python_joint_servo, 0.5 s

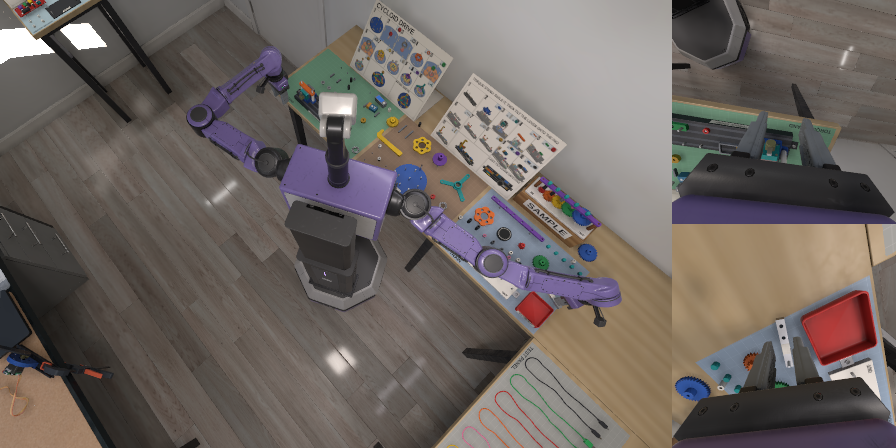R joints 110 116 91 34 -72 -114 -90, -10 -853 61, 1 1 -100, -70 71 0, 27. L joints 120 82 63 111 -49 -111 35, 443 397 122, 0 0 -100, 48 88 -1, 45. Torso joints 703. Base. Camera -390 -181 1374, 28 13 -95, 33 -94 -4
right.servo_j([1.926, 2.028, 1.580, 0.589, -1.262, -1.997, -1.570])
right.gripper.move(0.027)
left.servo_j([2.094, 1.428, 1.102, 1.932, -0.848, -1.944, 0.618])
left.gripper.move(0.045)
torso.move(0.703)
base.move(0.000, 0.000, 0.000)

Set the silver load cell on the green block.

right.servo_j([1.942, 2.026, 1.544, 0.578, -1.280, -1.952, -1.597])
